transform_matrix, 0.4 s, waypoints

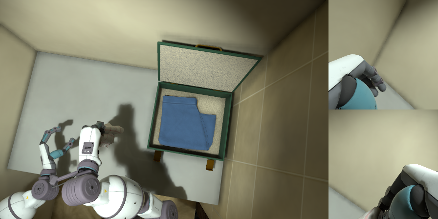R 668 -104 440, 31 -2 -95, 95 -10 31, 0, tips 21 47 155, 30 65 155, 5 61 155. L 670 121 209, 70 -53 -47, -65 -74 -13, 61, tips 22 -17 153, 30 -99 154, 6 -98 155. Base. Camera 612 -359 1330, 15 0 -99, -2 -100 0
right matrix: 0.100 0.946 0.308 0.668 0.995 -0.099 -0.019 -0.104 0.013 0.308 -0.951 0.440; gripper: 0.000; thumb: 0.021 0.047 0.155; index: 0.030 0.065 0.155; middle: 0.005 0.061 0.155
left matrix: 0.280 -0.654 0.702 0.670 -0.400 -0.745 -0.534 0.121 0.872 -0.131 -0.471 0.209; gripper: 0.061; thumb: 0.022 -0.017 0.153; index: 0.030 -0.099 0.154; middle: 0.006 -0.098 0.155
base: 0.000 0.000 0.000

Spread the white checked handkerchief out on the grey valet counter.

right matrix: 0.100 0.947 0.306 0.668 0.995 -0.099 -0.018 -0.106 0.013 0.306 -0.952 0.438; thumb: 0.026 0.085 0.138; index: 0.028 0.041 0.145; middle: 0.007 0.049 0.148
left matrix: 0.201 -0.641 0.740 0.657 -0.238 -0.765 -0.598 0.107 0.950 -0.056 -0.307 0.219; thumb: 0.021 -0.017 0.153
